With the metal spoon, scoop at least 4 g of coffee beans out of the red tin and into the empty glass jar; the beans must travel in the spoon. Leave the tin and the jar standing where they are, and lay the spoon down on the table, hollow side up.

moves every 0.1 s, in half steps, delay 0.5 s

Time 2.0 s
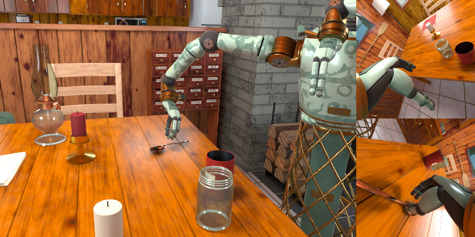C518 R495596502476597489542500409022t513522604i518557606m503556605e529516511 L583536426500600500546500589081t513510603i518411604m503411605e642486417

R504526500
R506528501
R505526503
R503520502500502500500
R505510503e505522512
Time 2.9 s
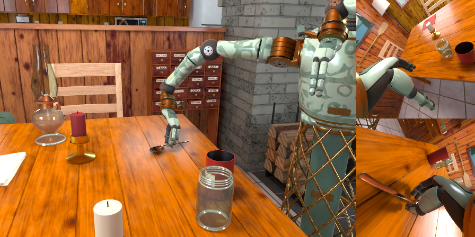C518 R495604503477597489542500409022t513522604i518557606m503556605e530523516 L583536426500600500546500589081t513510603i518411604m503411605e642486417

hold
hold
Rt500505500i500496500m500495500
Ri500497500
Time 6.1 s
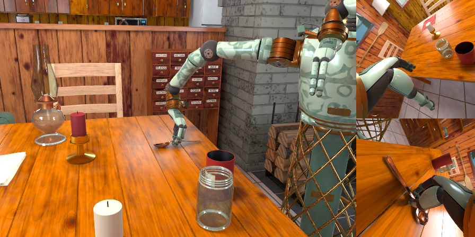C518 R502605512477597488546500411000t513534604i517547605m503545605e531524517 L583536426500600500546500589081t513510603i518411604m503411605e642486417

R543498549500492500500t500501500
R534498537i501500500m500499500
R524496523502496501500t500499500
R513496510i500501500
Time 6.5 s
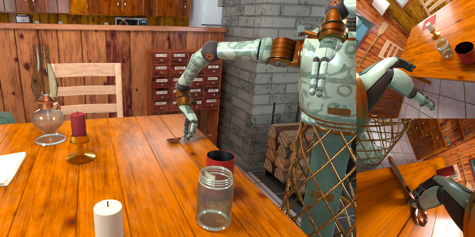C518 R513605525478596486552499415000t513534604i517547605m503545605e532525520 L583536427500600500546500589081t513510603i518411604m503411605e642486417

R505498503
hold
hold
Rt500502500i500499500
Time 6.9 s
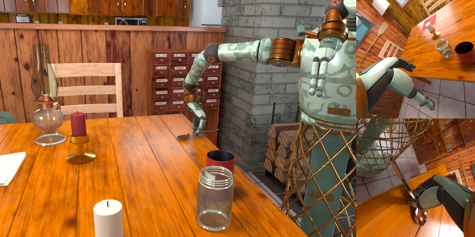C518 R521605535478596485556500417000t513535604i518546605m503545605e534527524 L583536427500600500546500589081t513510603i518411604m503411605e642486417

Rt500503500
R505498498
R507496499t500501500
R507496499m500499500
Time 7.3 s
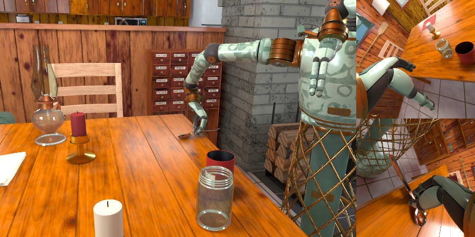C518 R521605536478596485557500418000t513534604i517547605m503545605e534527525 L583536426500600500546500589081t513510603i518411604m503411605e642486417

hold
hold
Rt500499500
Rt500500499
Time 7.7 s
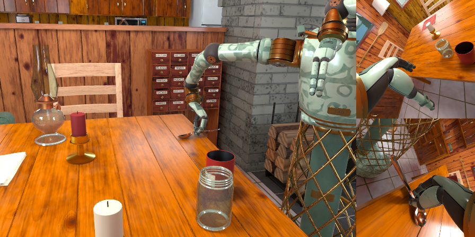C518 R521605536478596485557500418000t513535604i517547605m503545605e534527525 L583536427500600500546500589081t513510603i518411604m503411605e642486417

Rt500499500i500501500m500501500
Rt500498500i500503500m500503500
Rt500497500i500504500m500504500
Rt500495500i500505500m500505500
Rt500489500i500510500m500511500
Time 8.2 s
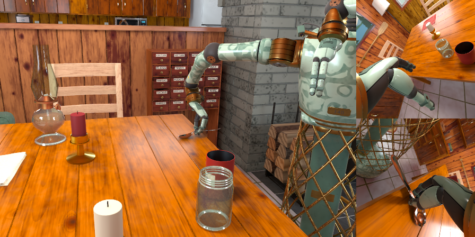C518 R522605536478596485557500418000t513534604i517546605m503544605e534526524 L583536426500600500546500589081t513510603i518411604m503411605e642486417

hold
Ri500505501
Ri500501500
hold
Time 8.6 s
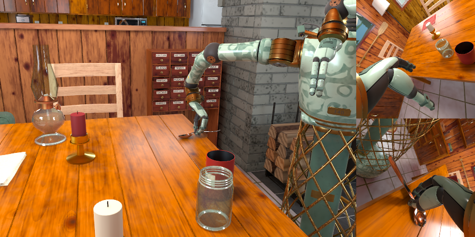C518 R522605536478596485557500418004t513532604i517549605m503548606e534526524 L583536426500600500546500589081t513510603i518411604m503411605e642486417

R504492500
R504484500
R507474499
R508468498503502502500
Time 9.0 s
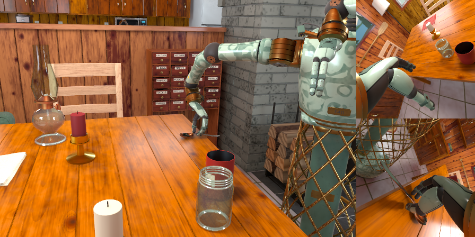C518 R522605536478596485557500418023t513522604i518558606m503558606e534526524 L583536426500600500546500589081t513510603i518411604m503411605e642486417

R511468497510504506500
R515472494519508511500
R517484491531514518500
R519496490542516523500
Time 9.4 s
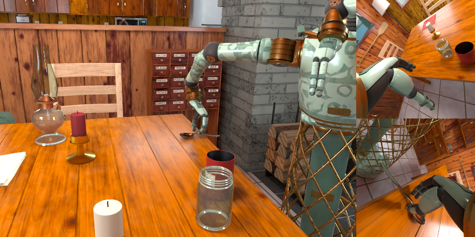C518 R522602536478596485557500418023t513522604i517557605m503558606e534526523 L583536427500600500546500589081t513510603i518411604m503411605e642486417

R524504490545518525500
R526508494544520527500
R528510495545520525500
R529512493545520525500
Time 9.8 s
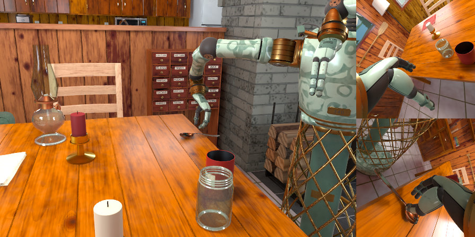C518 R524596535472596498553513416023t513522604i517557605m503558606e529521513 L583536426500600500546500589081t513510603i518411604m503411605e642486417

R529512493547520526500
R531512494547522526500
R532510495547522526500
R534510496547520526500
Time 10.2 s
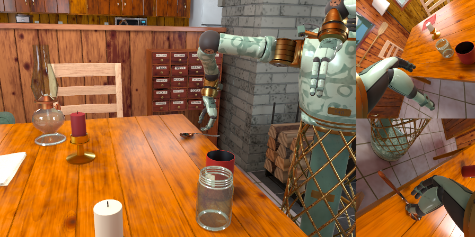C518 R527597535456583534534551421023t513522604i517557605m503558606e527516498 L583536426500600500546500589081t513510603i518411604m503411605e642486417

R535512494547520526500
R536516493547520526500
R535524494542518523500
R531534499532516520500
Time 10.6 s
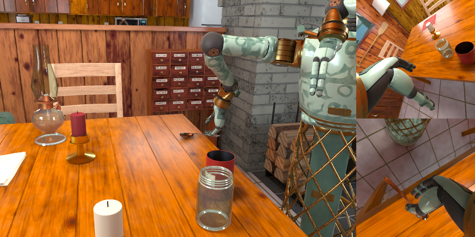C518 R533599534450555567511580441023t513522604i517557605m503558606e528517488 L583536426500600500546500589081t513510603i518411604m503411605e642486417

R519540506522512514500
R508540511512506507500
R500532512
R500520509499502502500
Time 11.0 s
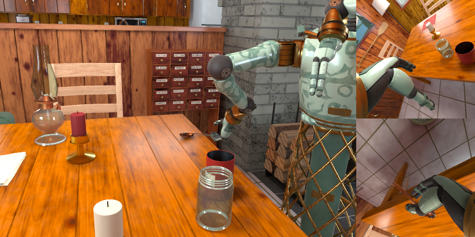C518 R541601533454517587488596474023t513522604i517557605m503558606e533532473 L583536426500600500546500589081t513510603i518411604m503411605e642486417

R500508504
R502502501
R502500501500500500500
hold
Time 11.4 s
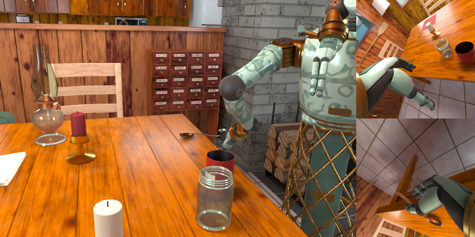C518 R544609534459500591478597490023t513522604i517557605m503558606e541546467 L583536426500600500546500589081t513510603i518411604m503411605e641486417

hold
R501500507
R498500512500498500500
R493500521500494500500
